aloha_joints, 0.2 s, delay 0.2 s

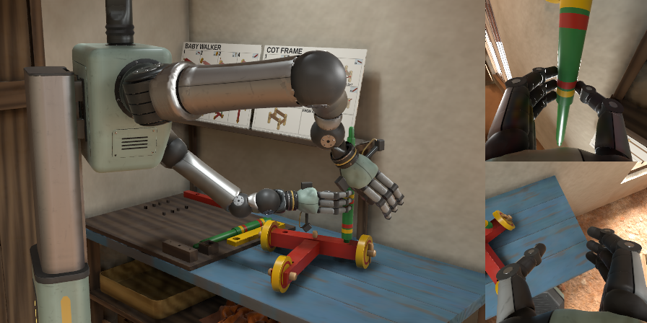R joints 106 56 -116 120 -55 -34 -129, 606 -266 302, 64 -2 -77, 6 -100 7, 65, tips 0 -42 145, 23 41 147, 0 41 147, -23 41 147. L joints 37 27 -81 79 45 -14 -42, 715 67 209, 96 -28 1, 28 96 -2, 25, tips 0 22 145, 23 -20 146, 0 -21 146, -23 -21 146. Torso joints 826. Base. Camera -228 -1432 731, 37 90 -23, 93 -38 0
[0.640, 0.471, -1.411, 1.376, 0.792, -0.249, -0.726, 0.20, 0.000, 0.022, 0.145, 0.023, -0.020, 0.146, 0.000, -0.021, 0.146, -0.023, -0.021, 0.146, 1.856, 0.977, -2.027, 2.099, -0.956, -0.590, -2.245, 0.52, 0.000, -0.042, 0.145, 0.023, 0.041, 0.147, 0.000, 0.041, 0.147, -0.023, 0.041, 0.147, 0.826, 0.000, 0.000, 0.000]

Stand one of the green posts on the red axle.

[0.628, 0.453, -1.411, 1.336, 0.801, -0.222, -0.716, 0.08, 0.000, 0.000, 0.136, 0.023, -0.008, 0.141, 0.000, -0.008, 0.143, -0.023, -0.008, 0.142, 1.856, 0.978, -2.027, 2.099, -0.955, -0.590, -2.245, 0.53, 0.000, -0.043, 0.145, 0.023, 0.041, 0.147, 0.000, 0.041, 0.147, -0.023, 0.040, 0.147, 0.826, 0.000, 0.000, 0.000]
